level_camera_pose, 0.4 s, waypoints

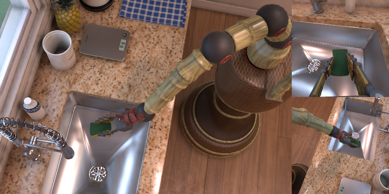R -122 1577 446, -68 73 -4, -7 0 100, 45. Camera 2450, 5 93 36, 100 -5 0
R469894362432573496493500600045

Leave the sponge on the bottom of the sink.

R458915358431572493490500599043
